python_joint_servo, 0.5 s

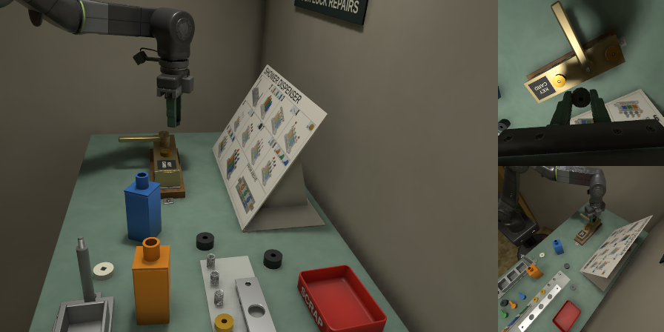R joints -36 48 48 0 84 -121, 618 321 150, -1 0 -100, 39 92 -1, 27. Torso joints 409. Camera 551 -613 498, 25 86 -45, 97 -24 8
arm.servo_j([-0.622, 0.842, 0.837, 0.000, 1.467, -2.118])
arm.gripper.move(0.027)
torso.move(0.409)

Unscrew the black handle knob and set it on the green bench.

arm.servo_j([-0.544, 0.913, 0.851, -0.004, 1.383, -1.138])
arm.gripper.move(0.000)
